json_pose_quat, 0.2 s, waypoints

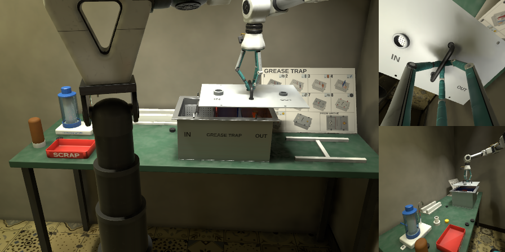R 326 -521 259, 0 -1 -100, -30 -95 1, 0, tips 0 -4 198, 4 2 198, -3 2 199. Base. Camera -801 -38 610, 90 -19 -39, -22 -98 -1
{"arm": {"position": [0.326, -0.521, 0.259], "rotation": [0.003, 0.988, -0.152, 0.002], "gripper": 0.000, "thumb": [0.000, -0.004, 0.198], "index": [0.004, 0.002, 0.198], "middle": [-0.003, 0.002, 0.199]}, "base": [0.000, 0.000, 0.000]}

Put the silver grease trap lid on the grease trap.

{"arm": {"position": [0.344, -0.459, 0.261], "rotation": [0.000, 0.989, -0.151, 0.001], "gripper": 0.060, "thumb": [0.000, 0.027, 0.182], "index": [-0.035, -0.020, 0.174], "middle": [0.036, -0.021, 0.173]}}
